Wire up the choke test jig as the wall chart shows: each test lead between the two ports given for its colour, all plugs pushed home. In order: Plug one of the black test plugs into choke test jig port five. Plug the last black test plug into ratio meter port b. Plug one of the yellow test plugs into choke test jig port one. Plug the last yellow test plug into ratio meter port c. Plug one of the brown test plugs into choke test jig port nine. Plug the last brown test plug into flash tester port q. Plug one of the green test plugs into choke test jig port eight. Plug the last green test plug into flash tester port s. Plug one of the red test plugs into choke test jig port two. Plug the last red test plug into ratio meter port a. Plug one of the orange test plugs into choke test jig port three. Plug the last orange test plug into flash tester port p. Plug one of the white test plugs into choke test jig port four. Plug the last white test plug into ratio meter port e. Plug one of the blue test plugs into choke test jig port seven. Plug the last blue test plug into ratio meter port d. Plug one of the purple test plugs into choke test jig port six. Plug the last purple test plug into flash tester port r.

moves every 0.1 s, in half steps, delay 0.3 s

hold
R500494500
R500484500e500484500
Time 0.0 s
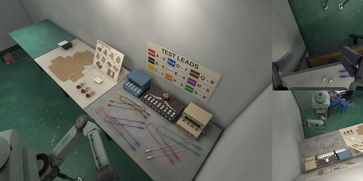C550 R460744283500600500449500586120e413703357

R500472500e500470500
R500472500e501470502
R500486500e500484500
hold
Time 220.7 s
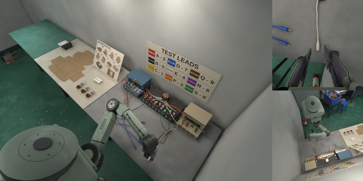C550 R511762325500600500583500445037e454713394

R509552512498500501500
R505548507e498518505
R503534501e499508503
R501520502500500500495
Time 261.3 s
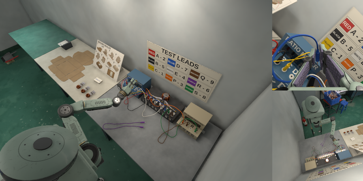C550 R482731471551498586562431462010e371710382

R498572501525512535500e495534510
R500566500512508515500e496542512
R500550500e497536510
R501526497498500501500e500520504
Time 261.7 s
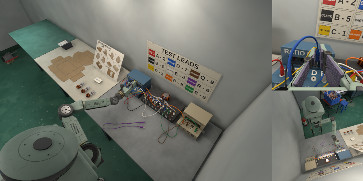C550 R483742473566500575575491434010e371710382

R499508498e500502500
hold
hold
hold
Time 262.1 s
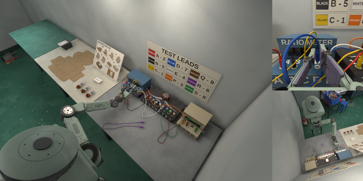C550 R483753473569500573573500431010e370718384

R501504502
R501508502
R500510500
R500510500
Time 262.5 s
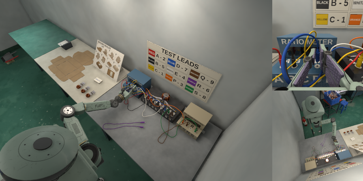C550 R483753473569501573573500431010e370717384

R500512500
R500512500
R500516500500500500500
R500516500
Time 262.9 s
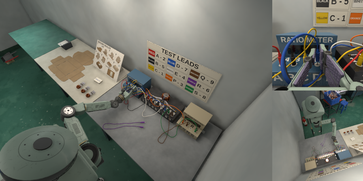C550 R483755473569501573573500431010e370719385

R500518500
R500516500
R501520502
R501522502
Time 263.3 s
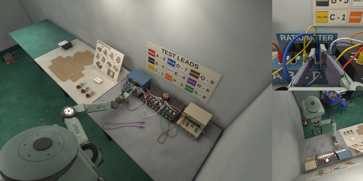C550 R483757473568500573573500432010e370721385

R501524502
hold
R501518502
hold
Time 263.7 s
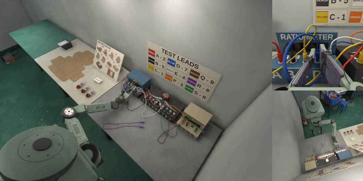C550 R483758473568499573573500432010e370724385

hold
R501508502497500503510
R501500502497500503512
R500498500
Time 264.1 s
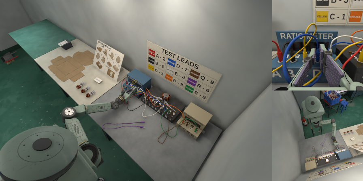C550 R483758473568498573573500432010e370725385

hold
R500496500
R497498499
R482496481
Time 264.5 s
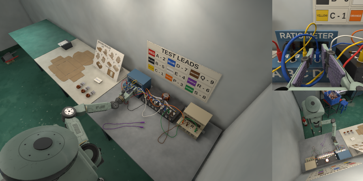C550 R483758473569500573573500431023e370723385

R462492459497498497500
R444486440490492485500
R432480430481484469514e439494442
R428474427468474450500
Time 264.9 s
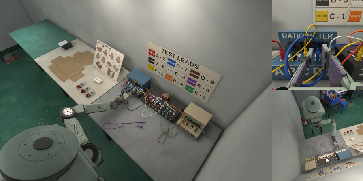C550 R481757470568501573573500432023e368722384

R432464430459466434500
R437442439460460430500
R443420443463458429500
R469398450468462431500e501492497
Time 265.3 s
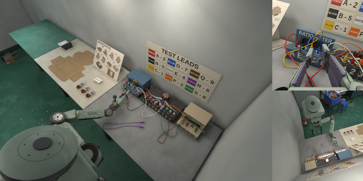C550 R466752455556498583578468446023e356720372

R503394454471468436500e527486530
R544424442468480446500e551488557
R574456421462490453500e573492577
R593482409455496462500e593492588
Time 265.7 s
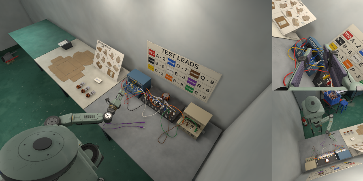C550 R457734444530499595559422481036e351721366

R598498410452498472500e610488588
R603504406449500479500e627482583
R600506409445500487500e632470566
R599512407437496493500e634444546
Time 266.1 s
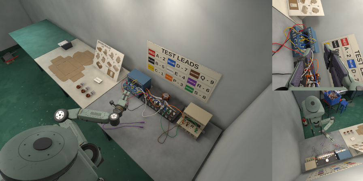C550 R473726427526519595532406511037e364718380

R592526412431492499500e629442529
R574552426422486509500e610456517
R550576446416480516500e591494518
R524588469414474517500e557512514
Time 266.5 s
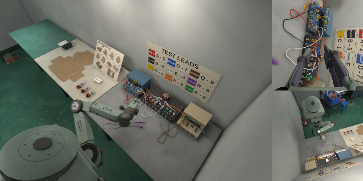C550 R493728408527554580523416550037e391711394

R510590483415470514500e536532516
R501580491425472512500e518532512
R498574494437476510500e508530510
R499562498464484506500e501528508
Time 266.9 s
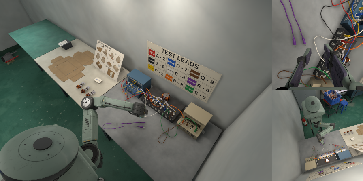C550 R503745398509593536517463591037e411707397

R500548500e498524507
R499528498
hold
hold
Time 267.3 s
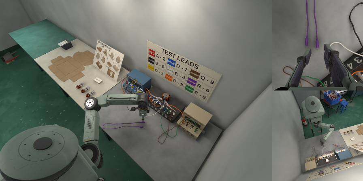C550 R503759397500600500503500600037e414714400

hold
R486524501500496500486
R472546500500492500500
R477552501
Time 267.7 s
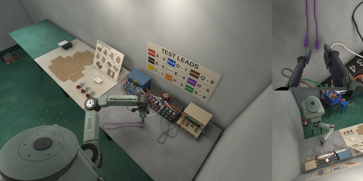C550 R502762396500600501504499600037e413715400

R489546500499498498500e486520501
R496534500
R498520501500498500495
R500508500
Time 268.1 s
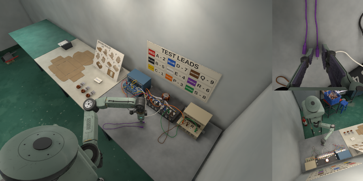C550 R498770396500600500500500600022e409720401

hold
hold
R500500500500500500483
hold
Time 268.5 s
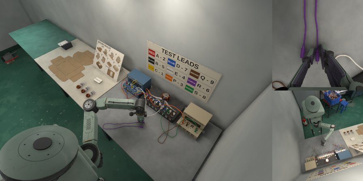C550 R498774397500600500499500600018e408722401

hold
hold
hold
hold
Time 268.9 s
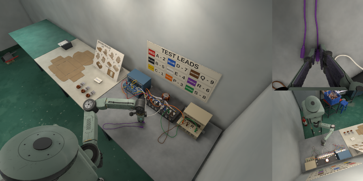C550 R498774397500600500499500600011e408722401

hold
hold
R500478500504504499500
R500452500512510497500
